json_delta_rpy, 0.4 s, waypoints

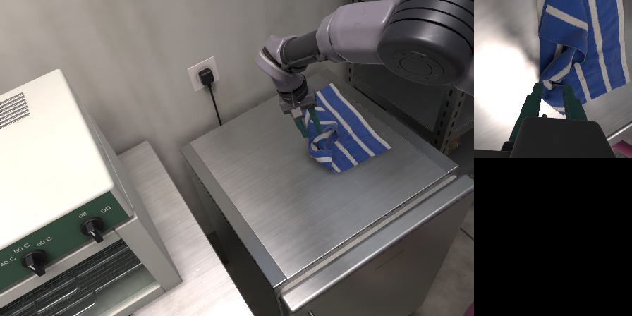R 621 -618 79, -24 4 -97, -93 27 24, 27. Camera 821 65 843, 0 -66 -76, -96 20 -18

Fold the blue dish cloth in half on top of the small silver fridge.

{"arm": {"position": {"x": -42.9, "y": -0.7, "z": -6.4}, "rotation": {"roll": -2.4, "pitch": -11.8, "yaw": -5.1}}}
